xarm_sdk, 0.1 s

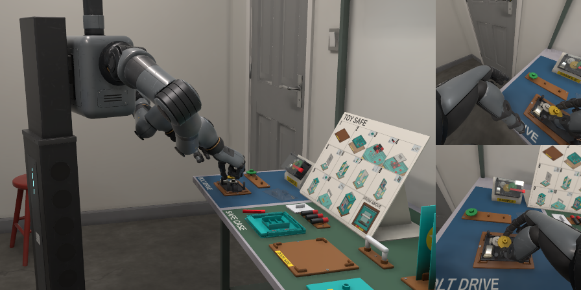R 416 -241 44, 20 36 -91, 79 -60 -6, 14, tips 17 25 124, 25 67 125, 6 45 67, -13 42 59. L 387 -111 90, 32 -48 -81, -77 -63 7, 96, tips 17 13 122, 29 -106 123, 6 -107 125, -18 -107 121. Base. Camera -514 -1567 508, 54 82 -21, 84 -55 0
right.set_servo_cartesian([416.2, -240.6, 44.1, -175.9, -24.3, 51.0])
right.set_gripper_position(125)
right.move_thumb(16.9, 24.9, 123.9)
right.move_index(25.3, 66.5, 125.2)
right.move_middle(5.6, 44.6, 66.6)
right.move_ring(-13.4, 41.7, 59.2)
left.set_servo_cartesian([387.1, -111.0, 90.0, 175.2, -35.3, -47.8])
left.set_gripper_position(850)
left.move_thumb(16.9, 12.7, 122.0)
left.move_index(29.1, -106.0, 123.5)
left.move_middle(5.6, -106.9, 124.6)
left.move_ring(-18.0, -107.0, 121.0)
base.move(0.0, 0.0, 0.0)

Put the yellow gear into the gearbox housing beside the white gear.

right.set_servo_cartesian([416.4, -240.8, 44.4, -175.9, -24.3, 51.0])
right.set_gripper_position(0)
right.move_thumb(18.1, 30.2, 123.3)
right.move_index(25.3, 61.4, 124.1)
right.move_middle(5.6, 43.6, 67.6)
right.move_ring(-13.4, 41.7, 60.2)
left.set_servo_cartesian([387.0, -110.9, 90.1, 175.2, -35.3, -47.8])
